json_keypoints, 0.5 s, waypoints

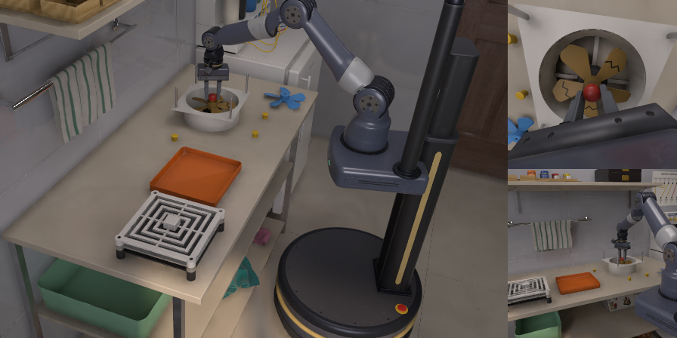R 604 -210 93, 0 0 -100, 98 20 0, 31. Base. Camera 402 1614 1087, 1 -81 -58, -100 -6 7
{"arm": {"points": [604.8, -210.0, 212.6, 579.6, -215.0, 92.6, 629.3, -204.7, 92.5]}, "base": [0.0, 0.0, 0.000]}

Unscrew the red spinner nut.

{"arm": {"points": [604.9, -210.3, 211.7, 585.6, -236.4, 91.6, 622.9, -181.9, 91.9]}, "base": [0.0, 0.1, 0.000]}
